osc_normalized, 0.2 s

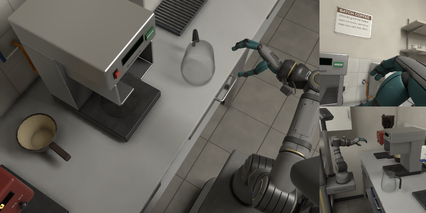R 265 -154 405, 78 36 -51, 62 -57 54, 61, tips 13 2 104, 18 76 105, 3 76 105. Camera 125 445 1238, 27 -38 -88, -84 -54 -2

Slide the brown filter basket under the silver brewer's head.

[0.117, 0.210, -0.079, -0.203, 0.037, 0.084, -0.53, 0.000, 0.000, 0.000, 0.000, 0.000, 0.000, 0.000, 0.000, 0.000]
